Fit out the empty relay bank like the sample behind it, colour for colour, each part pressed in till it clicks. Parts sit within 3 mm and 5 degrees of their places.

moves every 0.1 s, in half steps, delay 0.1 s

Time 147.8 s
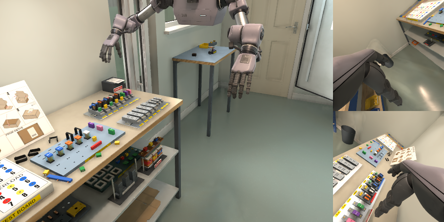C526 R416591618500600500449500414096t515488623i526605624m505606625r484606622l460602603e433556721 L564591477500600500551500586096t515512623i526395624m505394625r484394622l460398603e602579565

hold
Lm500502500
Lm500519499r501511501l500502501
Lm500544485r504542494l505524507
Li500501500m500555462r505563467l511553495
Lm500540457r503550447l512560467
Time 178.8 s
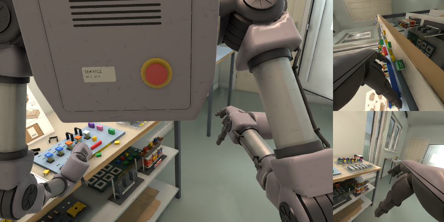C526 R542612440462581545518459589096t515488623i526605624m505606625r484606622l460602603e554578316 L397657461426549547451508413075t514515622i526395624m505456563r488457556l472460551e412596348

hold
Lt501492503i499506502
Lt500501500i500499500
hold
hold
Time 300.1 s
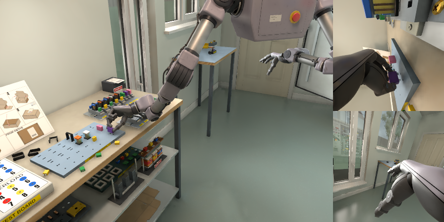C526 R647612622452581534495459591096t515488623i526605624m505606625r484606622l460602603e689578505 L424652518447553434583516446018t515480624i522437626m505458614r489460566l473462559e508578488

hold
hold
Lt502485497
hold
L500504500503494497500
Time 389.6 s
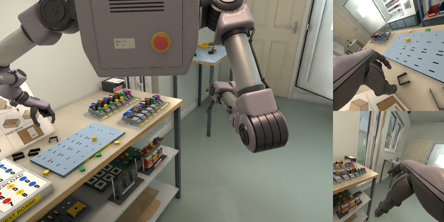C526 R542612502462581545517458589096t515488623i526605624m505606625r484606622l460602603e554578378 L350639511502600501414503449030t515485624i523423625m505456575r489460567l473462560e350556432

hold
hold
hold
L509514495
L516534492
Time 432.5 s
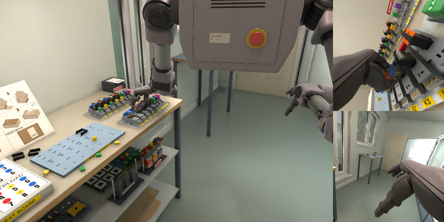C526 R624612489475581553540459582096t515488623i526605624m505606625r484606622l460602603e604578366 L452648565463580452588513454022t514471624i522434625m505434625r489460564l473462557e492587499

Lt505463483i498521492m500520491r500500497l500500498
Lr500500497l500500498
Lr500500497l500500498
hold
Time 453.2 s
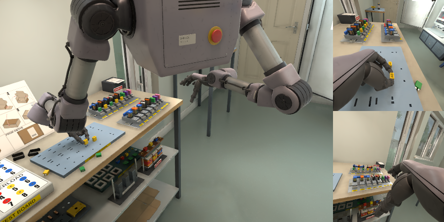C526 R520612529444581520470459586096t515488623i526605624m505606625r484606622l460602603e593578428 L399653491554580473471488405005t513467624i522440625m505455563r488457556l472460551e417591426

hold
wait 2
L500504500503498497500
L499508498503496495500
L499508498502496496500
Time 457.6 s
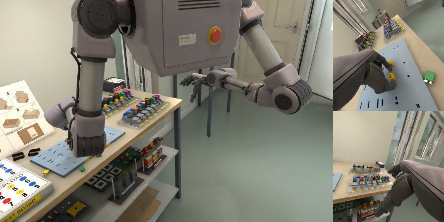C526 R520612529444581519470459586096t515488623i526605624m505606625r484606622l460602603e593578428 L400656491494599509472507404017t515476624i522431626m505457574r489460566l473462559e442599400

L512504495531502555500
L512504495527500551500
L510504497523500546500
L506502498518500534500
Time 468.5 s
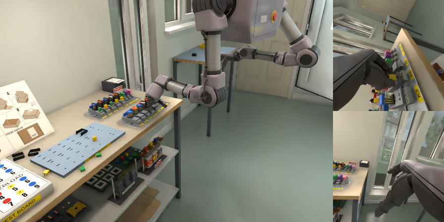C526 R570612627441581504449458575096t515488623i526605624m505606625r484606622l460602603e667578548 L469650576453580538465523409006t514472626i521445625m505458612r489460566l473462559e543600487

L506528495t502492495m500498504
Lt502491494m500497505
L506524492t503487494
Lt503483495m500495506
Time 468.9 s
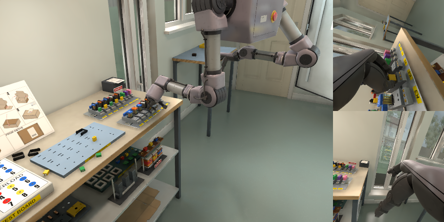C526 R569612627441581504449458575096t515488623i526605624m505606625r484606622l460602603e667578548 L469651576453579538465523409006t514473623i521446624m505459611r489460566l473462559e544600487

Lm500494506
hold
L507524489
L508528488
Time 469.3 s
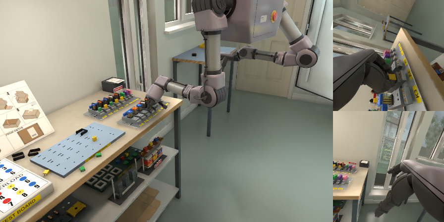C526 R569612627441581504449458575096t515488623i526605624m505606625r484606622l460602603e667578548 L469651576453579538465523409006t514472623i521445625m505458611r489460566l473462559e544600487

hold
L508528488
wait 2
L506516492t502492498i500506498m500501501
L502506496t500501500i500501500m500501500
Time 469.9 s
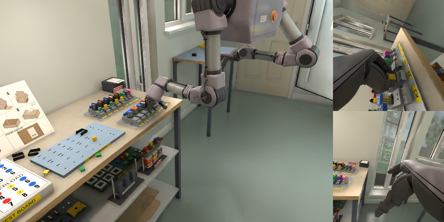C526 R569612627441581504449458575096t515488623i526605624m505606625r484606622l460602603e667578548 L469651576453579538465523409006t514471623i521444625m505457612r489460566l473462559e544600487

L500502497497500497500i500499500
L499498498
L498496501t500501500
L498494501i500499500m500501498
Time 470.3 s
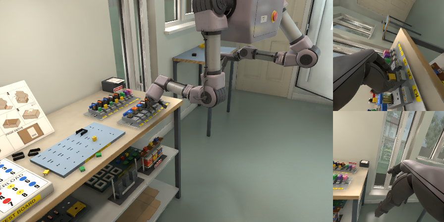C526 R570612627441581504448458575096t515488623i526605624m505606625r484606622l460602603e667578548 L469651576454581537465522409008t514472623i521442625m505458611r489460566l473462559e543600487

L500484500t501504501i501492500m500504485
L496470495t501506501i501489500m500503476
L479462475t501504501m500500473
L458462449t500501500m500496481
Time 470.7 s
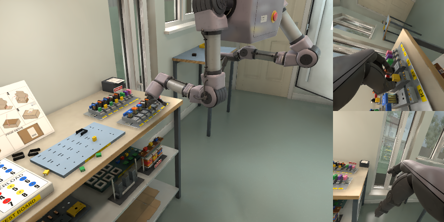C526 R570612627441581504448458575096t515488623i526605624m505606625r484606622l460602603e667578548 L468645574454581537466522409016t515478624i522432625m505461587r489460566l473462559e542600485

L436468421497500500500t500499500m500498491
L422476406t500498500m500498496
L415484399498500501500m500499497
L414490394497500503500
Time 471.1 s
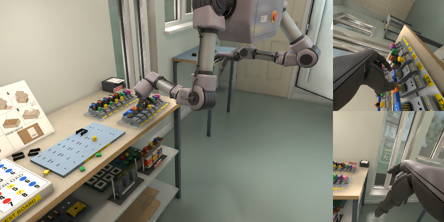C526 R570612627441581504448459575096t515488623i526605624m505606625r484606622l460602603e667578548 L453640555454581536465521408017t515476624i522431625m505457576r489460566l473462559e523592462

L417496398m500499498
L416498400497500500500
L414500397497500500500
L415504399496500501500
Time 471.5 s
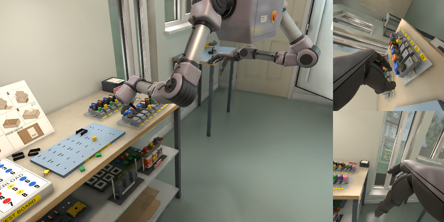C526 R570612627441581504448459575096t515488623i526605624m505606625r484606622l460602603e667578548 L435639534453582534465519408017t515476624i522431625m505457574r489460566l473462559e503574444

L417508398
L416510400498500501500
L415514399498500501500
L419522403
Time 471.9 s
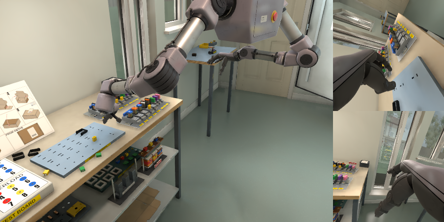C526 R570612627441581504448459575096t515488623i526605624m505606625r484606622l460602603e667578548 L417641512452582533465516408017t515476624i522431625m505456574r489460566l473462559e490563442

L440528428
L460530452497500500500
L482524476
L495514491
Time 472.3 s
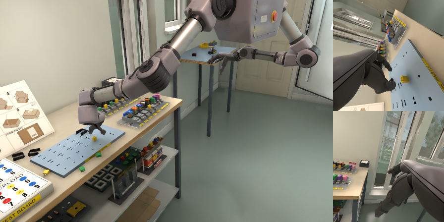C526 R570612627441581504449458575096t515488623i526605624m505606625r484606622l460602603e667578548 L408646501452582532465516408017t515476624i522431625m505456574r489460566l473462559e485566450

hold
L500502500
hold
hold
L501518504500498500500
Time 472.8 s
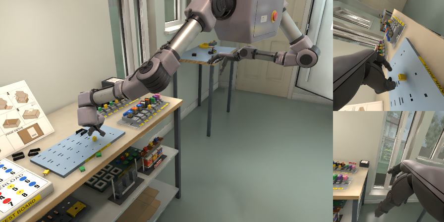C526 R570612627441581504449459575096t515488623i526605624m505606625r484606622l460602603e667578548 L408647501452582532465515408017t515476624i522431625m505456574r489460566l473462559e486566450

L501536507500496500500
L502542509
L501534502
L500522500
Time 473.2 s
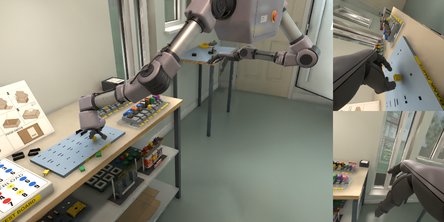C526 R570612627441581504449458575096t515488623i526605624m505606625r484606622l460602603e667578548 L408654502452582531466516407017t515476624i522431625m505456574r489460566l473462559e485571456

L500510500
hold
hold
hold
hold
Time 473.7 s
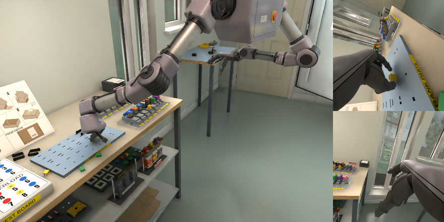C526 R570612627441581504448459575096t515488623i526605624m505606625r484606622l460602603e667578548 L408656502452582531466515407017t515476624i522431625m505456574r489460566l473462559e485572457

hold
hold
hold
L499500498
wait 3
Lm500503503
Lm500501505
Lm500501505
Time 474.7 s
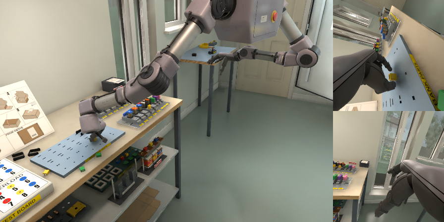C526 R570612627441581504448459575096t515488623i526605624m505606625r484606622l460602603e667578548 L408656502452582531466515407016t515476624i522431625m505458576r489460566l473462559e485572458

Lm500500506
Lm500501505
Lm500501505
Lm500502504
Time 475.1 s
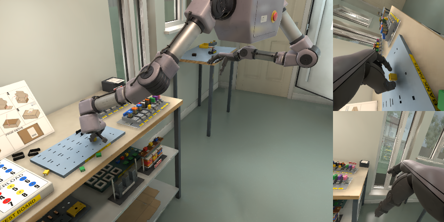C526 R570612627441581504448459575096t515488623i526605624m505606625r484606622l460602603e667578548 L408656502452582531466515407016t515476624i522431625m505459584r489460566l473462559e485572458

Lm500501504
Lm500501504
Lm500501505
Lm500501505
Lm500501505
Lt501494500i499507500m500500505
Li499508500m500500505
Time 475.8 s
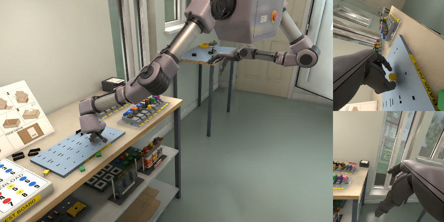C526 R570612627441581504448459575096t515488623i526605624m505606625r484606622l460602603e667578548 L408656502452582531466515407014t515476624i522431625m505462594r489460566l473462559e485572458

Li499508500m500500505
Li499510498m500500505
Li499511497m500499505
Lt500498500i499511497m500499505
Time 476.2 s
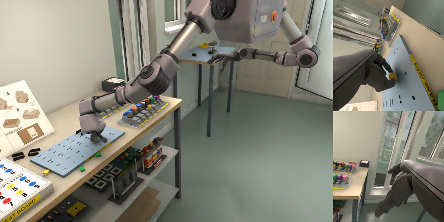C526 R570612627441581504448459575096t515488623i526605624m505606625r484606622l460602603e667578548 L408656502452582531466515407005t516471624i521442625m505461601r489460566l473462559e485572458

Lt501496500i499511497m500499505
Lt501492499i499511496m500499505
Lt502489498i499513495m500499505
Lt503486497i499515493m500498505
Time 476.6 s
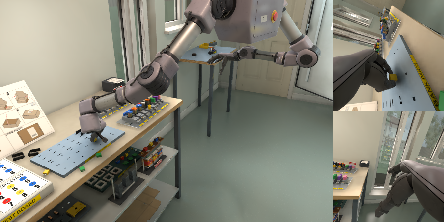C526 R570612627441581504448458575096t515488623i526605624m505606625r484606622l460602603e667578548 L408656502452582531466515407006t515474625i521445625m505460607r489460566l473462559e485572457

Lt503483496m500498505
hold
hold
L500486500
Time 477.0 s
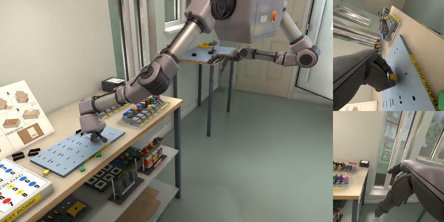C526 R570612627441581504448458575096t515488623i526605624m505606625r484606622l460602603e667578548 L408656502452582531466515407006t515472625i521445625m505458613r489460566l473462559e485572457

L503470503
L520454517499504496500t501497499i500506498
L541446539495508491500t501495498i499510495
L567448564493512488500t501493498i499514494
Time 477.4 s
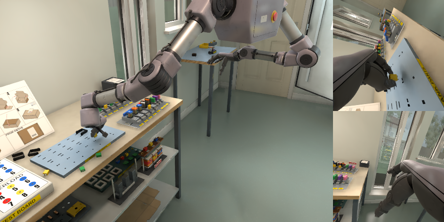C526 R570612627441581504448459575096t515488623i526605624m505606625r484606622l460602603e667578548 L412647505455584530465514408008t515474625i521446624m505458613r489460566l473462559e488567448

L582458580491514489500t502490497i499515493
L591470590492514491500t503486497i499514493
L591480593495510494500t503482496i499515492
L588486596497504497500
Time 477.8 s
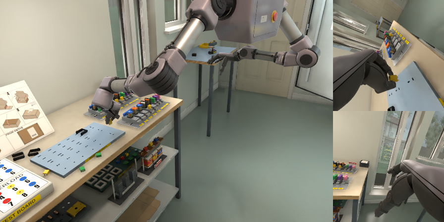C526 R570612627441581504449459575096t515488623i526605624m505606625r484606622l460602603e667578548 L430641523463588529457511410008t515476625i521449623m505458613r489460566l473462559e494567443

L588492596498500501500
L587498597502496506500
L585504598508490509500
L578514594512482511500
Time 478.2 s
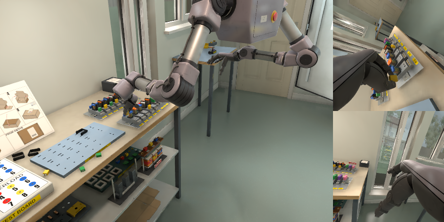C526 R570612627441581505449458575096t515488623i526605624m505606625r484606622l460602603e666578548 L448640543459587529460511409008t515476625i521449623m505458613r489460566l473462559e512584452

L569524583513478513500
L544530552511484509500
L522532523
L503522503501498502500
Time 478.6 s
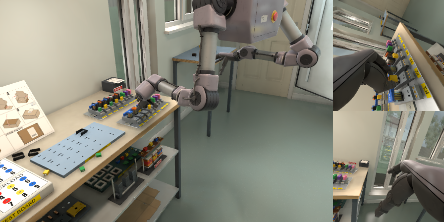C526 R570612627441581505449458575096t515488623i526605624m505606625r484606622l460602603e667578548 L458645555451582530469516406008t515476625i521449623m505458613r489460566l473462559e532595466

L500510500
L500504500
hold
hold
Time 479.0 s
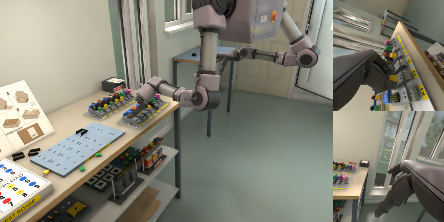C526 R570612627441581504448459575096t515488623i526605624m505606625r484606622l460602603e667578548 L458647555451582530469516406008t515476625i521449623m505458613r489460566l473462559e532595467

hold
hold
L503504503495496504500
L505506509491492508500
L507506512489492509500
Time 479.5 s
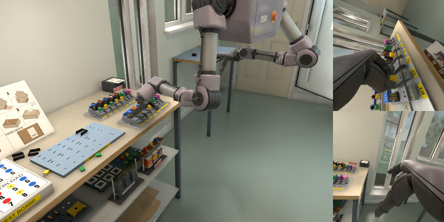C526 R570612626441581504449459575096t515488623i526605624m505606625r484606622l460602603e667578548 L458647556448581526471512405008t515476625i521449623m505458613r489460566l473462559e535596470

L503504510489492509500
L502504506491492508500
L502504506492494506500
L504502505494496505500
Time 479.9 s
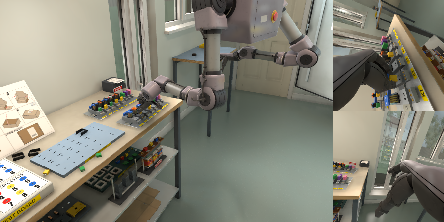C526 R570612627441581504449458575096t515488623i526605624m505606625r484606622l460602603e667578548 L459648557443580519476505403008t515476625i521449623m505458613r489460566l473462559e540598476

L501502504495496504500
L501502502497496503500
L501502502
L502504499498500501500
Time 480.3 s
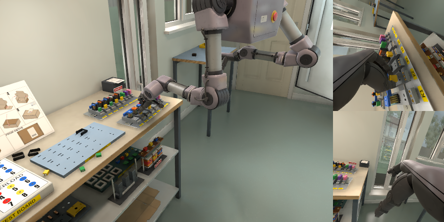C526 R570612627441581504449458575096t515488623i526605624m505606625r484606622l460602603e667578548 L459649558441579515478502402008t515476625i521449623m505458613r489460566l473462559e544599480

L500506500
hold
Li500502499
Li500503499
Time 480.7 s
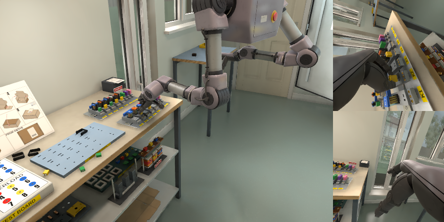C526 R570612627441581504449458575096t515488623i526605624m505606625r484606622l460602603e667578548 L459649558440579514478501402007t514476625i521449623m505458613r489460566l473462559e544599480

Li500505498
L500502500i499512496
L500504500i499514495
L502504499502500499500i499515493
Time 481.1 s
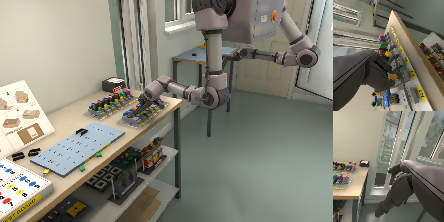C526 R570612627441581504448459575096t515488623i526605624m505606625r484606622l460602603e667578548 L459649557440579514478501402006t514472624i521445625m505458613r489460566l473462559e544599480

L502508499
L502510499
L503514497
L505520496
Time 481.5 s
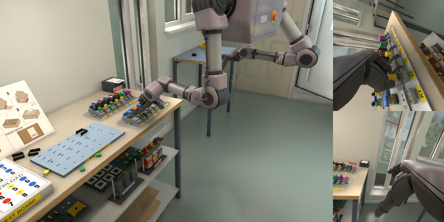C526 R570612627441581504449458575096t515488623i526605624m505606625r484606622l460602603e667578548 L459650557440579515478502402006t514473625i521446624m505458613r489460566l473462559e544599480

L506524495i500505498m500499501
L505526493i499509497m500498502
L506530492i499511496m500497504
L508530494m500496505
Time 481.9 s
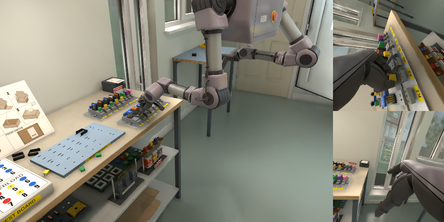C526 R569612627441581504449458575096t515488623i526605624m505606625r484606622l460602603e667578548 L459651557440578515478502402005t513473625i521446624m505459611r489460566l473462559e544598479

Li499513494
Li499514493m500493507
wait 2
L506516498t503488497i500503499m500498502
L503506500t501496500i500501500m500499501
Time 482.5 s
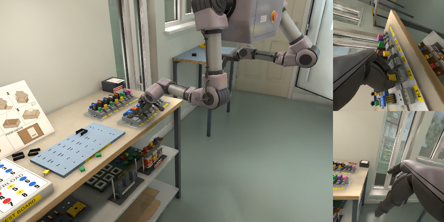C526 R569612627441581504449458575096t515488623i526605624m505606625r484606622l460602603e667578548 L459651557439578515478502402005t514474625i521447624m505460611r489460566l473462559e544599479

L503502503t500501500i500501500m500500499
L501498504i500500499m500500499
L498496504t501500500
L497494503t501500500i500499500m500500501
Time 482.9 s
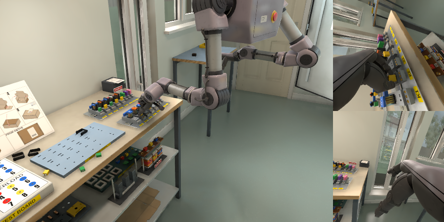C526 R570612627441581504449458575096t515488623i526605624m505606625r484606622l460602603e667578548 L459651557441579515478502402009t513477625i521446624m505460611r489460566l473462559e544599480

L498484501t501500499i501493501m500503489
L502470499t501501499i501489502m500503479
L507456489502498499500i501489501m500499473
L515448474502494496500t501499500i501493501m500497481
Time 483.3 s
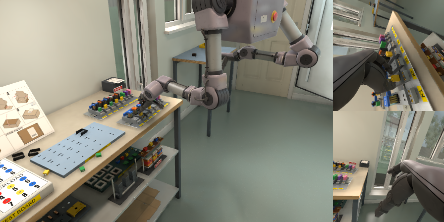C526 R570612627441581504449459575096t515488623i526605624m505606625r484606622l460602603e667578548 L459647557441579515478502402012t514477624i522438625m505463594r489460566l473462559e544598478

L533448443502490490500t500498500m500496487
L550456416504484483500m500498495
L559470399506482482500t500498500m500498497
L562482393506480482500m500498497
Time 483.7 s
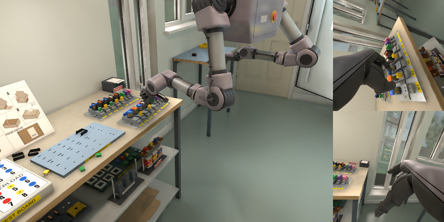C526 R570612627441581504448459575096t515488623i526605624m505606625r484606622l460602603e667578548 L467637544446584512487506401015t515476624i522433625m505459577r489460566l473462559e549591459

L565494394506480482500
L561504399506480482500
L545516423504486486500
L529520450502492490500
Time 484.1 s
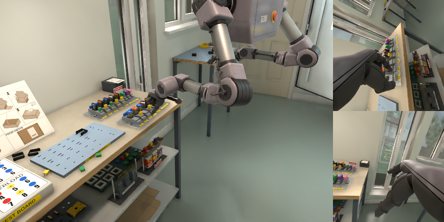C526 R570612626441581504448459575096t515488623i526605624m505606625r484606622l460602603e667578548 L480636523456589509502511401015t515475624i522433625m505457574r489460566l473462559e553574436

L514516476502496496500
hold
hold
hold
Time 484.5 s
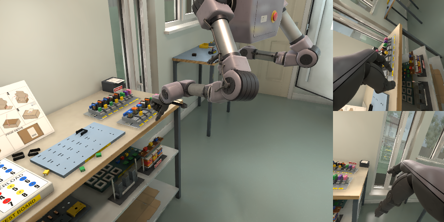C526 R570612627441581504448459575096t515488623i526605624m505606625r484606622l460602603e667578548 L483639518458590509505512401015t515475624i522433625m505457574r489460566l473462559e554571434

B500503500
B502511500
B504522500
B507534500
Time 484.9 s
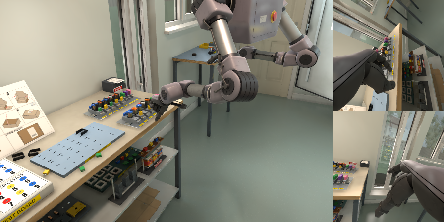C526 R566612624441581504448458575096t515488623i526605624m505606625r484606622l460602603e663578546 L480639516458590509505512401015t515475624i522433625m505457574r489460566l473462559e550571431

B509544500
B511552501
B512560501
B513564500
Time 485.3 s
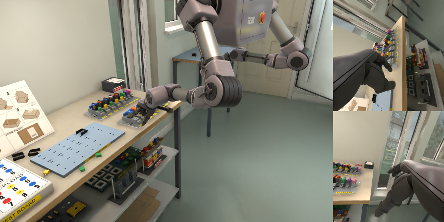C526 R548612612441581504448459575096t515488623i526605624m505606625r484606622l460602603e645578534 L461639504458590509505512401015t515475624i522433625m505457574r489460566l473462559e533571419

B513566500
B514568500
B513566501
B512560501
